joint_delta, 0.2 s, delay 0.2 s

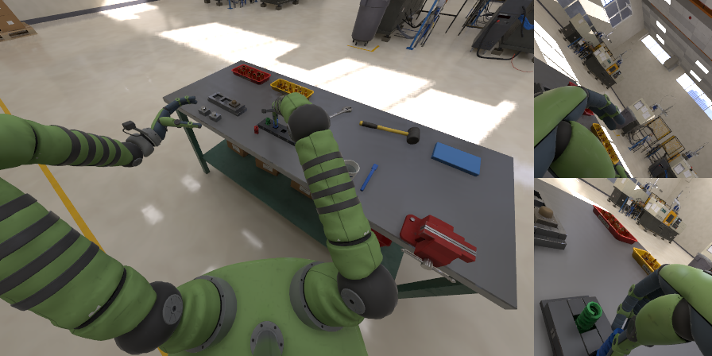R joints -26 64 -39 65 9 10 7, 906 -154 68, 23 -4 -97, 97 -5 23, 23, tips 15 23 147, 23 61 144, 6 62 144. L joints 4 17 -13 122 -66 -64 110, 626 182 331, 22 -97 2, -97 -23 -10, 118, tips 15 27 141, 23 -110 144, 6 -110 144. Torso joints 498. Camera 46 -7 702, 59 -7 -81, -11 -99 0

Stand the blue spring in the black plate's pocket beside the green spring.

R476491487583505379508485t501514500i499491497m500494497 L500501500499500500501500
